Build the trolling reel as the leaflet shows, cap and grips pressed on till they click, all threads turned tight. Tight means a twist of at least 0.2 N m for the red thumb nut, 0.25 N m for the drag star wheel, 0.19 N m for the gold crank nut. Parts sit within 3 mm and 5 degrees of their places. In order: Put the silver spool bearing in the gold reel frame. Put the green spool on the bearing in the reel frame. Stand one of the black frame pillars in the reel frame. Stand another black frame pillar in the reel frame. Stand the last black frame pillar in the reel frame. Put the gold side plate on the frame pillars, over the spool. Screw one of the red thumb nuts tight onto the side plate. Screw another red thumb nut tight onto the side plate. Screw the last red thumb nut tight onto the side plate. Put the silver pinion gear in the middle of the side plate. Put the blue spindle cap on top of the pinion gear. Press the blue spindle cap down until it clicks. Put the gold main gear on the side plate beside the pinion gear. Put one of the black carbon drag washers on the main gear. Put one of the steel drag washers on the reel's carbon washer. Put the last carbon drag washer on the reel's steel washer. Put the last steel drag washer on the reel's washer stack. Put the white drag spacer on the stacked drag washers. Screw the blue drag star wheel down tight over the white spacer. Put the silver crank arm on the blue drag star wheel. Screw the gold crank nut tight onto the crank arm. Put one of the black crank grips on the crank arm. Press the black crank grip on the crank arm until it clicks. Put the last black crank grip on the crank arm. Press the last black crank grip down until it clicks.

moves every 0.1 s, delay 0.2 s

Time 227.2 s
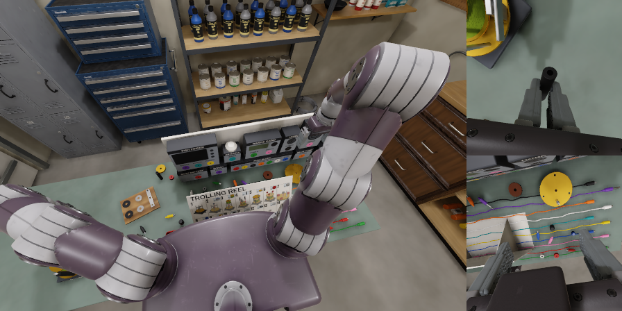C557 R578639352500600499598500520094e556539303 L327708296493599493437501578014e377601282

L494502496479500528500
L493501496479500528500
L494501496479500527500
L496507497485500521500
L499515497491500513500
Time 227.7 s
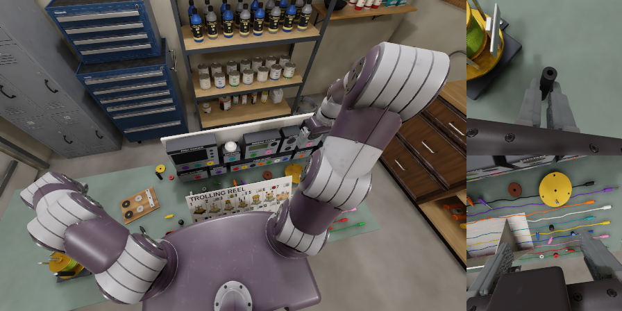C557 R578640352500600499598501520094e555539303 L323711294451577460438501578014e387611294

L500515497
L501511497
L501505497
hold
hold
